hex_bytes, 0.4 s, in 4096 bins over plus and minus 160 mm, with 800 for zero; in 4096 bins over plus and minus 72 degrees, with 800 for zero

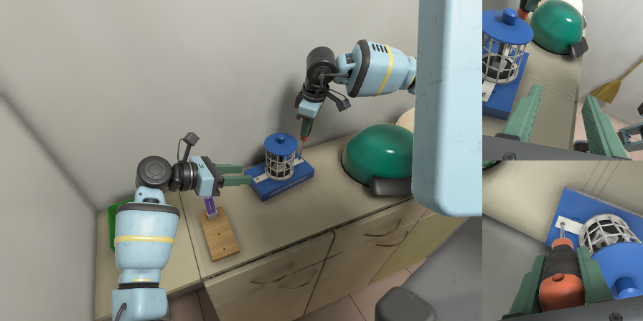R 170 497 625, -3 99 10, -48 7 -88, 31. L -26 472 425, 88 36 31, 41 -24 -88, 44. Base. Camera 690, -4 71 71, 100 6 0

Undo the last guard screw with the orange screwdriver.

8017EC7C18067FA86EFFF8008008008008008009A7800800800
